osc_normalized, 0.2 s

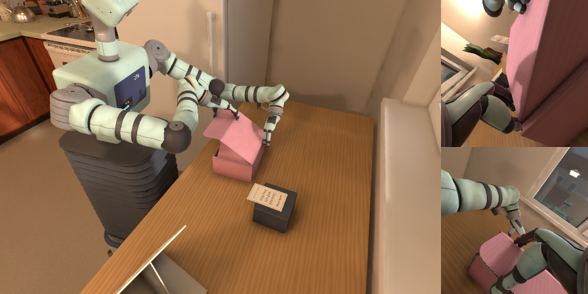R 425 142 941, 17 24 -95, 98 7 19, 81, tips 14 -9 104, 18 86 105, 4 87 105. L 604 149 843, 5 -18 -98, 3 98 -18, 22, tips 13 -22 104, 18 -57 105, 4 -57 105. Base. Camera 676 -692 1497, -24 73 -63, 95 30 -2

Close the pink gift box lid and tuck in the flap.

[0.038, -0.002, -0.026, -0.014, -0.229, 0.002, -0.63, -0.001, 0.015, 0.002, 0.000, -0.018, -0.002, 0.005, -0.023, -0.006, -0.002, 0.000, 0.001, -0.001, 0.000, -0.007, 0.44, 0.000, 0.000, 0.000, 0.000, 0.000, 0.000, 0.000, 0.000, 0.000, 0.000, 0.000, 0.000]
